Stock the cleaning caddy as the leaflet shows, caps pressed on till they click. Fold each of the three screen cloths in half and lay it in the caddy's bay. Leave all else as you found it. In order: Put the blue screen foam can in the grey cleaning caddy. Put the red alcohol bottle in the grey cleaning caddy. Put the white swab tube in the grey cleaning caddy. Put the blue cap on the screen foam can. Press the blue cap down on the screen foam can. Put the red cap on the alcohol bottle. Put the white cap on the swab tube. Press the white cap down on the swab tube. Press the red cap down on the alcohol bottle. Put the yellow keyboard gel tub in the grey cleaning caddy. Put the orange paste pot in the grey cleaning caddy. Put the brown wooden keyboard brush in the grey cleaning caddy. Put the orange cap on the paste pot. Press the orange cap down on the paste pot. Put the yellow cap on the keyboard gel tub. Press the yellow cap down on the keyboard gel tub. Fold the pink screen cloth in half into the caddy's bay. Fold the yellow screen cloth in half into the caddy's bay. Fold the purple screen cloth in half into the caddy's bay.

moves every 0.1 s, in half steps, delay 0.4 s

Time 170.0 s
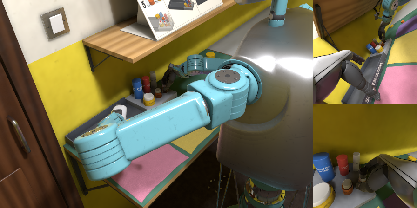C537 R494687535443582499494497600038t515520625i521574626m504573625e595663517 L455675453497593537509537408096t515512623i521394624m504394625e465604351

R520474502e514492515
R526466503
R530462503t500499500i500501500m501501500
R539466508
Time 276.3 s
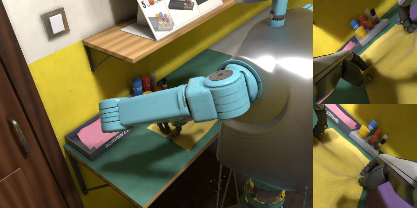C537 R530700504496600497426499568007t515537624i521558625m504560625e602643540 L498701467501600506574503432018t516464620i521435623m504427623e462625406

L496500504t499514503i500493502m500498502
L496502504502500502500t499511503i500496502m500500502
L498502502t499510502
L498504500t500509502
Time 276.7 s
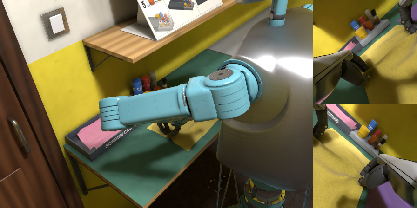C537 R530700504496600497426499568007t515537624i521558625m504560625e602642540 L498701467500600507574504432014t516464622i521436624m504432624e462624407

Lt500510502
hold
Lt500510501
hold
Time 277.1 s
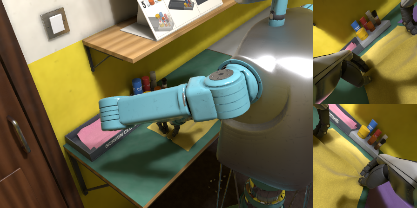C537 R530700504496600497426499568007t515537624i521558625m504560625e602642540 L497700468499600508574506432024t515470624i521431626m504431626e462624407

hold
Lt500501500i500504499m500502499
Lt500495499i500507498m500503499
Lt500502500i500503499m500501499
L502504498t500497499i500504499m500502499
Lt500502501i500499501m500501500
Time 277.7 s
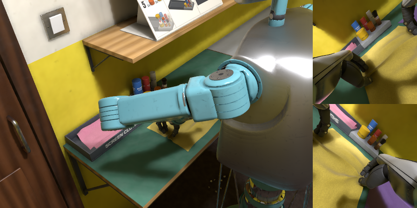C537 R530700504496600497426499568007t515537624i521558625m504560625e602642540 L496700469499600508574506433026t515473624i521431626m504432626e462624407

Lt500501501m500500501
Lt500492499i500505499m500502500
Lt501483495i500512496m500506498
L500504500t502480493i499514495m500508497
Lt502484495i499510497m500507498
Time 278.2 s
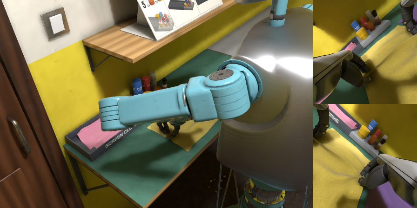C537 R530700504496600497426499568007t515537624i521558625m504560625e602642540 L497700468500600508574506432019t516470623i521436625m504434625e462624407

L502500500i499507498m500505499
Li500508498
Ri501501500 Lt501488496i500509497m500504499
Rt500500501i501499501m500498501 Lt501488495i500510496m500505499
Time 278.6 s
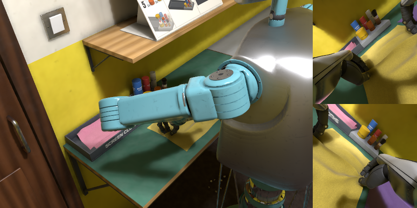C537 R530700504496600497426499568007t515537624i521558625m504560625e602642540 L497701468500600508574506432001t516459620i521445622m504440623e462624407

Rt500502500i500499500m500499500 Lt501487495i500511496
Rt501510497i499493498m500497499 Lm500505499
Rt502518493i499488495m500494497 Lt501486495
Rt502518493i499488496 Li499512495m500505498
Rt503519492i499486494m500493497 Lt501485494m500506498
Rt503519492 L502502498i498513495
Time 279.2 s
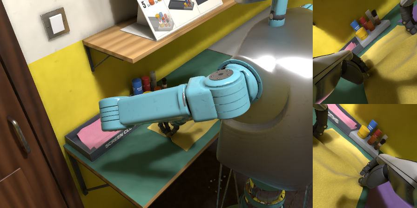C537 R530700504495600497426498568007t515537624i521558626m504560625e602642540 L497701468500600508574506432000t516458621i521444624m504443624e462624407

hold
hold
Lm501506498
Lt502484494i500514495
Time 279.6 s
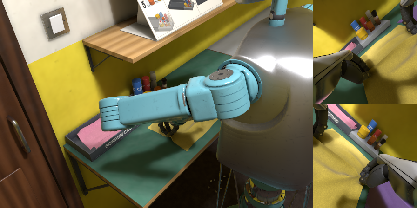C537 R530700504495600497426498568000t515541623i521556625m504557624e602642540 L497701468500600508573506432000t517458622i522445624m504443624e462624407

hold
L500502500t501484493
Lt501482492i498514494m500507497
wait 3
R502502500 L500500500
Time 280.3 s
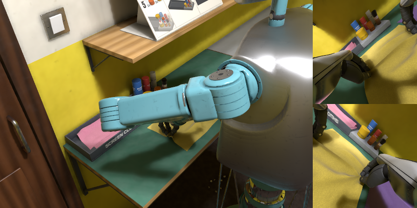C537 R530700504495600497426498568000t514542623i520556625m504556624e602642540 L497701468499600508574506432000t517459623i522445625m504445624e462624406

R502500500 L500498500
R500494500i500485494 L500492500498500498500
R500490498 L500486500i498515494
R500484500 L500482500498500498500
R500480500 L500482500498500498500i499515494
R500478500 L500480500498500498500
R500478500 L498478502498500498500e494480503
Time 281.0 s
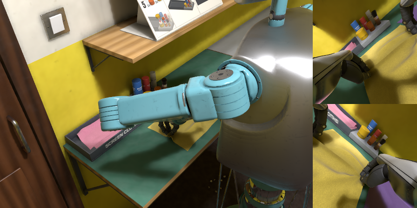C537 R530700504496600497426499568000t514543622i521556625m504556623e602642540 L497699468500600507574505432000t517459623i521445625m504445624e462624406

R498476502500500502500 L498476502e494478503
R498472502502500502500 L500474502e496482500
R498470502 L498470502e496482498
R498468500 L498468500502500502500e496482498
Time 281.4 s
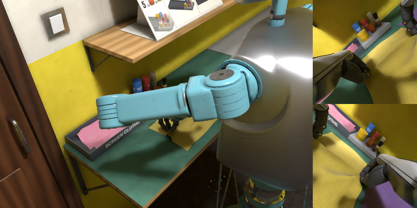C537 R530695503496600497426499568000t515543622i521556625m504556623e602641540 L497695468501600506574503432000t517459623i521445625m504445624e461622406

R498468500500500502500 L498466500
R498468502502500502500 L498468502
R498468502502500502500 L498468502500500502500
R496466500502500502500 L496466502502500504500
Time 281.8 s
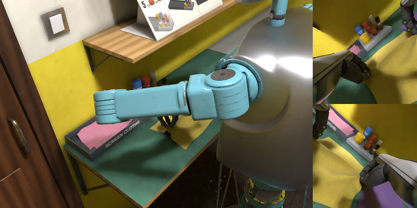C537 R530689504495600498426497568000t515543622i521556625m504556623e601639541 L497690468502600505574502432000t517459623i522445625m504445624e460617406

R492466503502500504500e487484507 L492466501
R488466503504500504500 L488466503504500504500
R486466504504500504500 L486466504505500506500e495474494
R482464504505500506500 L483466506505500506500
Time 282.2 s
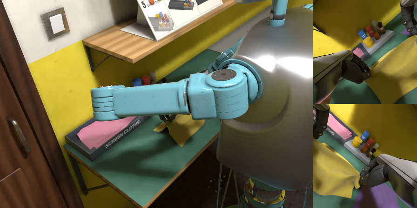C537 R529683504493600499426496568000t515543622i521556625m504556623e600637542 L496682468500600507574505432000t517459623i522445625m504445624e459614406

R480466504505500506500 L480466504505500506500
R476470503505500506500 L476468503505500506500
R468474499507500507500 L468474499505500506500
R462478498507500507500 L461480496507500507500
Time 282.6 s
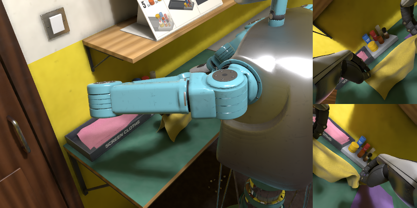C537 R526675505490600502427492567000t515543622i521556625m504556623e597634544 L494675469497599510573509433000t517459623i522445625m504445624e458610404

R453486493507500507500 L453486493507500507500
R445492490507500507500 L445492490507500507500e494488448
R440494486507500507500 L440494488507500507500e496488446
R440496484507500509500 L440496484507500507500e500494444
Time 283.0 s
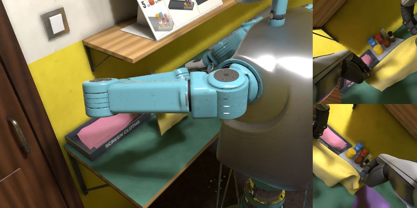C537 R521669505486599506427485567000t515543622i521556625m504556623e592632543 L488669470493599513573514433000t517459623i522445625m504445624e457605400

R443498480507500509500 L442498480507500507500e501496439
R445498474507500507500e451498471 L445498474507500509500e505498437
R448498467507500507500e450498467 L448500467507500507500e507502435
R450500463507500507500e452502465 L450502463507500507500e511502430
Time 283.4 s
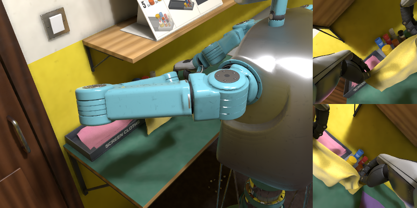C537 R509667503481598511428479566000t515543622i521556625m504556623e583633540 L476667468488598518572521434000t517459623i522445625m504445624e456603390

R451502461505500508500e453506461 L449502461507500507500t501481492
R451502459505500508500e455504459 L449502459507498507500
R451500459507498507500e457502456 L451502457507498505500m501507497
R451502459507498507500e459502454 L451502457507500505500
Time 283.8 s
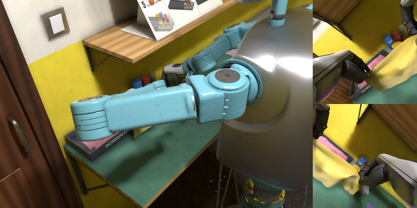C537 R497667498476596516429471565000t515543622i521556625m504556623e572633533 L464667462483596523570529435000t517459623i522446625m504445624e456602377

R451502459505500508500e461500452 L451502459505500508500
R451502459505500508500e463500452 L451502461505500508500
R458502462505500506500e467500455 L458502464505500506500
R464502468505500506500e474500461 L462502468504500504500
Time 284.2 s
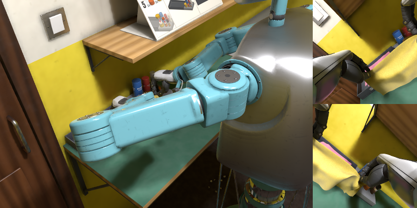C537 R486667490471594520431465563000t515543622i521556625m504556623e562633525 L454667454478594528569535437000t517459623i522446625m504445624e460603362

R473500477 L473500477504500504500
R482500486502500504500 L482500486
L491500493
R498500498
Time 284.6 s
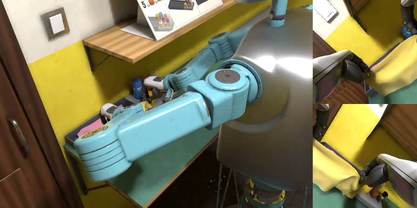C537 R477667482467592523432460562000t515543622i521556625m504556623e554633515 L444668446474591531568540438000t517459623i522446625m505446624e465603350

hold
hold
hold
hold
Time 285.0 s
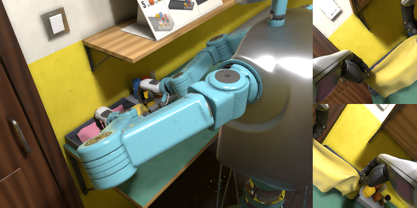C537 R473667479465590525433458561000t515543622i521556625m504556623e551633510 L441668443473591532567542439000t517459623i522446625m505446624e468604346

hold
hold
hold
hold
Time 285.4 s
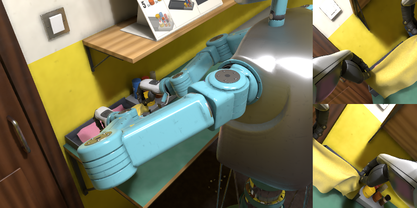C537 R473667479465590525433458561000t515543622i521556625m504556623e551633510 L441667443473591532567542439000t517459623i522446625m505446624e468604346

hold
hold
hold
hold
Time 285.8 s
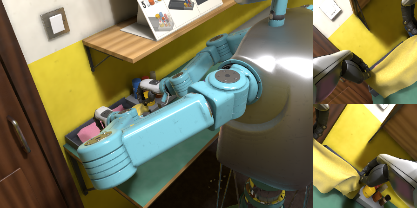C537 R473667479465590525433458561000t515543622i521556625m504556623e551633510 L441667443473591532567542439000t517459623i522446625m505446624e468604346

R496502504 L496502504
R491504507 L491504507502500500500
R481508514500498502500 L481508512
R474512517498498504500 L472512517504502502500
R467516526498498504500 L466516524
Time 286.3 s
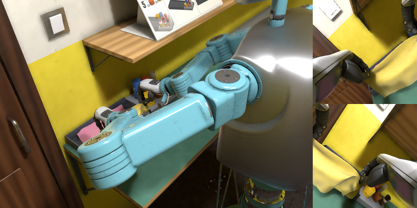C537 R473667479465590525433458561000t515543622i521556625m504556623e551633510 L441667444473591532567542439000t517459623i522446625m505446624e468604346

R463518528500498504500 L463518526504502502500
R463520528501498506500e498496500 L463520528504502500500
R465522528499498506500e500500500 L463522528506502499500
R467522530498498504500e504512496 L465524528
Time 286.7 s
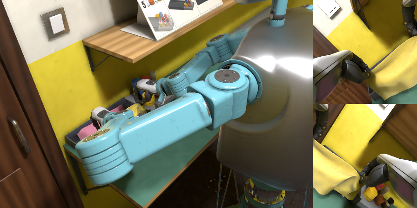C537 R469670482464590524434457561000t515543622i521556625m504556623e552634510 L436669447473590535566544439000t517459623i522446625m505446624e466604349

R469526530498498504500e507522491 L467526528504500500500
R469528528e505518489 L469526528504502500500
R471530525498498504500e501510490 L471528525504502500500
R473528525498498504500 L473528525504502500500
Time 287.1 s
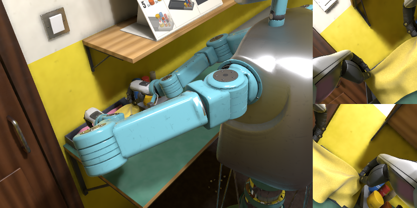C537 R461674488460589523434455560000t515543622i521556625m504556623e552634510 L428674453473589538566545440000t517459623i522446625m505446624e463606356

R475528525498498504500 L475528525
R476528523498498502500 L474528523502502498500
R476528523498498502500 L474528521504500498500e495518531
R478526521496498502500 L476526519504500498500
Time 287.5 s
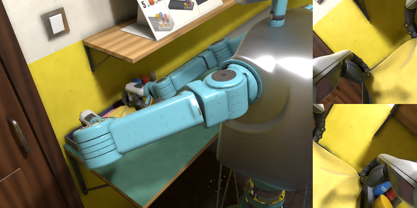C537 R455680494458588522435454560000t515543622i521555625m504556623e552637508 L422680459474588540565547440000t517459623i522446625m505446624e460609363

R480524518 L480524518
R482520516498498502500 L482522516
R483520514 L483520514502502500500
R485520514 L485520514
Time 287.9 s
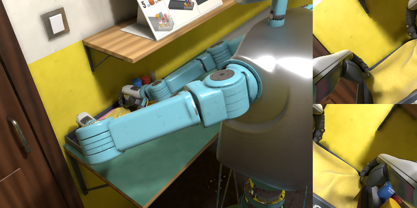C537 R449686499456588521435453560000t515543622i521555625m504556623e552638505 L417686464476587542565547441000t517459623i522446625m505446624e459614370

R485518514500500502500 L485518514
R487516513 L487516511
R489514511 L489514509
R493510507 L491510507
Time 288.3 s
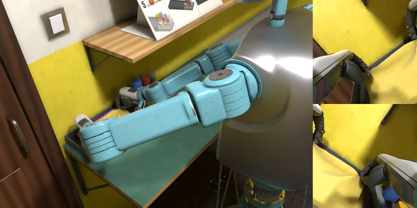C537 R446690502455587519434454560000t515543622i521555625m504556623e550638502 L413690467477587544565547440000t517459623i522446625m505446624e459618375

R494506505498500500500 L494506505
hold
hold
L500500500
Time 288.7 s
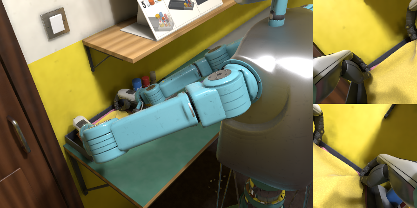C537 R443693505454587519435453559000t515543622i521555625m504556623e548638497 L410693469477587544565547440000t517459623i522446625m505446624e459622379

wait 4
L500500500500500498500
R500500502
hold
hold
hold
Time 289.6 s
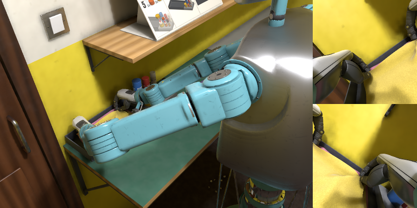C537 R443694505454587518435453560000t515543622i521555625m504556623e548638495 L410694470477587544565547440000t517459623i522446625m505446624e460623380

Rt503515494i499487495m501496499 Lt501483493i498513495m500506498
R500498498t502506498i499494498m500500501 L500498500t500492497i499506497m500501499
R502496498t501494501i500503500m500504502 L502496498t499504501i499497500m499495501
R502496498t500491501i500504500 L502496498t499505501i500496500m499496501
R502496498t501486502i500509500m500508501 L502496498t498511501i500491500m499491500
R502494498t500493501i500504500m500503500 L502494498t499506501i500495500m500497500
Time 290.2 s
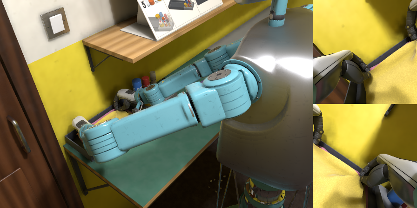C537 R443694506454587518435453560000t515543623i522555625m504556624e548638495 L410694470478587544565546440000t517460623i521446625m505446625e459623380

R502494500t500493501i500506501m500505500 L502494498t499508500i500493500m500493500
R502494500t500498500i500502500m500502500 L502494500t500502500i500498500m500498500
R502490500t500495500i500505500m500505500 L502490500t500505500i500495500m500495500
R502484498t500498500i500502500m500502500 L502484498t500502500i500498500m500498500
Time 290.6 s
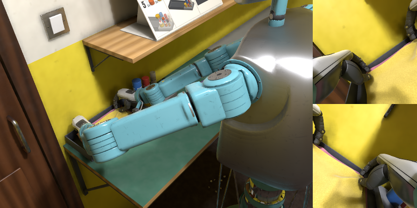C537 R443693505454587518435453560013t515533624i521561625m504561625e548638496 L410693469478587544565546440012t515466624i521440625m504439625e459622379

R502478498t500496500i500504500m500504500 L502478498t500504500i500496500m500496500
R504476498m500502500 L504476498
R504474498t500496500i500503500m500503500 L504472498t500504500i500497500m500497500e495474492
R505472493 L507472493i500498500e495470490
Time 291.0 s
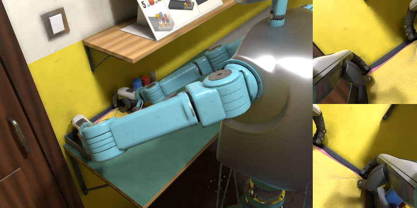C537 R443691505454587518435453560022t515529624i521565625m504565625e549638498 L411691469478587544565546440021t515471624i521435625m504435625e459621378

R513472487498500496500t500496500i500503500m500503500e503486528 L513472487498500496500t500504500i500497500m500497500
R522472479495500492500e505488530 L522474481495500492500i500497500
R528474477493500491500t500496500i500504500m500504500e509490529 L526472477493500493500t500504500i500496500m500496500
R528474477493500493500t500498500i500502500 L527474475493500493500
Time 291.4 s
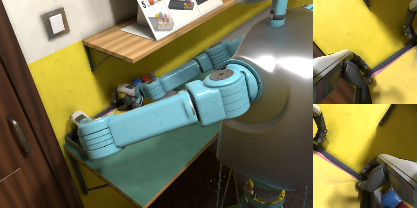C537 R444686504454587518435453560028t515525624i521569625m504569625e550637502 L411686468478587544565547440028t515475624i521432625m504431625e458617376

R522478481493500493500t500497500i500503500m500503500 L522478478493500493500t501503500i500497500m500497500
R514484484495500494500 L517484486495502494500
R507492493498500496500 L507492493498502496500
L502498498498500498500
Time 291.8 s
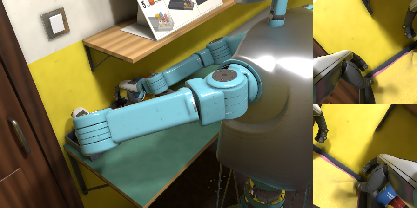C537 R449680500458590515433459561035t515522624i521572625m504572625e551635508 L416680464481589541567542439035t515478624i521428625m504428625e458609372

hold
hold
hold
hold
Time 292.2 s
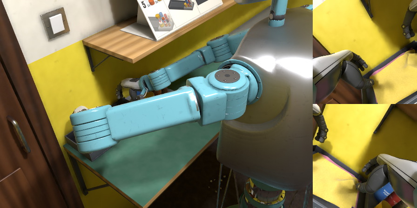C537 R452677497461591512432463563040t515520624i521574625m504574625e552634510 L419677461485591538568538437040t515480624i521426625m504426625e458604369

Le505520487
Le508530479
L500502498e508534481
Le508532483
R500500500 Le509534487
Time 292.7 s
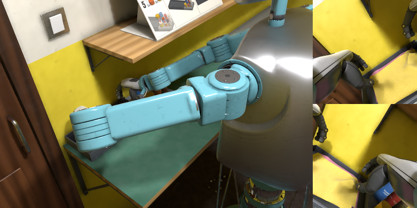C537 R452677497461591512431463563040t515519624i521574625m504574625e552634510 L419677461485591538568537437040t515481624i521426625m504426625e458603369

Le510530485
Le511530487
Le511530487
Le511530489
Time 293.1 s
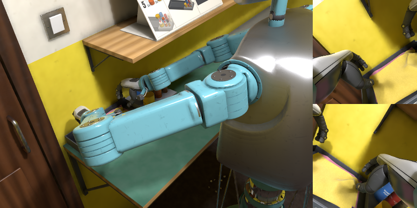C537 R452677497461591512431463563040t515519624i521574625m504574625e552634510 L419678461485591537569537437040t515481624i521426625m504426625e459610366

hold
hold
hold
R502500500 L502500500
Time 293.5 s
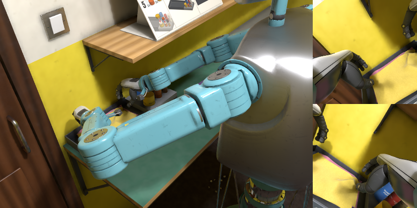C537 R452678497461591512431463563040t515519624i521574625m504574625e552634510 L419678461485591537569537437040t515481624i521426625m504426625e461616363

R508502495m500501500 L508500495
R519502490498500496500t500498500i500502500m500502500 L519502490498500498500t500502500i500498500m500498500
R534504482497500494500 L532504482494500497500
R546504477497500492500t500497500i500503500m500502500 L548506477491498495500t500503500i500497500m500497500
R559506469497502488500m500502500e516510518 L561506469489498495500
